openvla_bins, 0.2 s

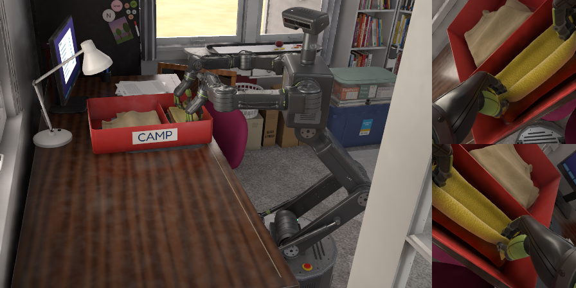R -153 -191 2290, 19 83 53, -90 36 -24, 7, tips 19 40 122, 21 62 125, 4 61 124, -13 58 122, -28 59 109. L -89 -99 2120, 21 84 49, 95 -29 8, 6, tips 12 -39 123, 21 -60 125, 5 -60 125, -13 -56 122, -27 -58 109. Base. Camera 956, 5 -89 -45

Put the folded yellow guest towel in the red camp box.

129 129 128 128 128 128 22 127 113 131 128 137 130 128 135 129 128 134 128 127 136 128 128 129 128 128 128 128 13 127 143 132 128 119 130 127 120 129 128 122 128 127 120 129 128 128 128
